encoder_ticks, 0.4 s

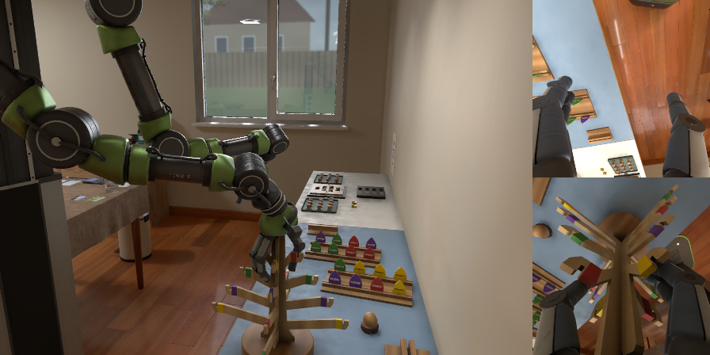R joints -44 37 45 19 -44 151, 532 255 990, 0 0 -100, -43 -90 0, 55, tips 0 -37 145, 12 36 146, -12 36 146. L joints 62 11 85 -38 -113 -71, 225 621 995, 0 0 -100, -100 0 0, 126, tips 0 75 145, 12 -74 147, -12 -74 147. Torso joints 840. Base. Camera 954 -449 1404, -53 82 -24, 84 54 0
1545,2464,2558,2261,1542,3761,55,0,-37,145,12,36,146,-12,36,146,2750,2172,3017,1618,767,1235,126,0,75,145,12,-74,147,-12,-74,147,840,0,0,2048

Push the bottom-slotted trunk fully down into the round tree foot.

1545,2477,2511,2272,1573,3746,55,0,-37,145,12,36,147,-12,35,147,2749,2173,3015,1618,767,1236,126,0,75,145,12,-74,147,-12,-74,147,840,0,0,2048
